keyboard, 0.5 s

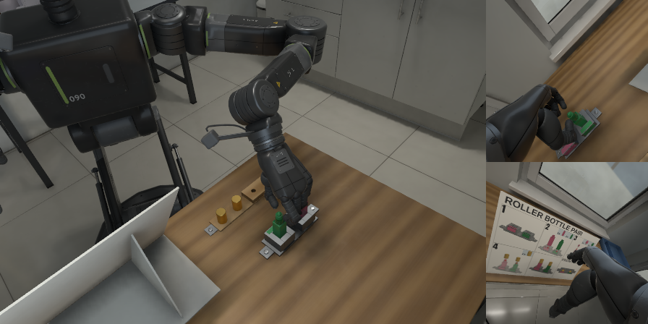R -410 358 370, 0 100 0, 35 0 -94, 96, tips 15 -12 123, 21 106 124, 4 106 125, -13 107 122, -28 104 102. L 26 553 430, 1 100 -6, -49 5 87, 13, tips 18 -27 107, 17 -67 108, 6 -44 74, -10 -42 64, -21 -39 58. Base. Camera 641, -6 69 73, 100 9 0

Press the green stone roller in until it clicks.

L> d8 r3 s18 i3 ring 0 2 2 little 0 -1 1
